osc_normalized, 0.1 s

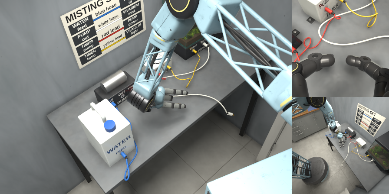R 774 117 83, 53 -43 -73, -61 -79 2, 21, tips 0 -23 157, 30 125 157, 0 21 160, -30 125 157. Camera -18 392 1106, 61 -17 -78, -36 -93 -8

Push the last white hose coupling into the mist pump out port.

[-0.011, -0.082, 0.008, 0.008, 0.015, -0.175, 0.72, 0.000, 0.000, 0.000, 0.000, 0.000, 0.000, 0.000, 0.000, 0.000, 0.000, 0.000, 0.000]
